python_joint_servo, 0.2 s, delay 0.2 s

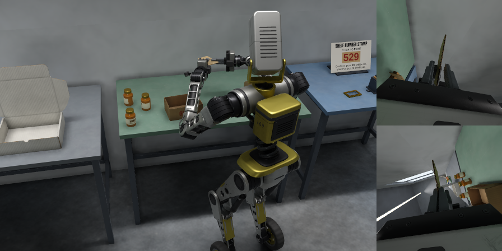R joints 35 29 -20 103 -102 43 65, 567 -85 247, 61 79 -7, -9 -1 -100, 2. L joints 37 9 -30 103 -139 42 87, 565 -42 247, 67 -74 -6, 9 0 100, 25. Torso joints 385. Base. Camera -981 977 1174, 69 -40 -60, -50 -87 1
right.servo_j([0.613, 0.501, -0.356, 1.802, -1.785, 0.756, 1.140])
right.gripper.move(0.002)
left.servo_j([0.649, 0.166, -0.532, 1.801, -2.434, 0.733, 1.527])
left.gripper.move(0.025)
torso.move(0.385)
base.move(0.000, 0.000, 0.000)

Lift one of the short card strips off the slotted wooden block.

right.gripper.move(0.000)
left.servo_j([0.649, 0.165, -0.532, 1.800, -2.433, 0.733, 1.526])
left.gripper.move(0.000)
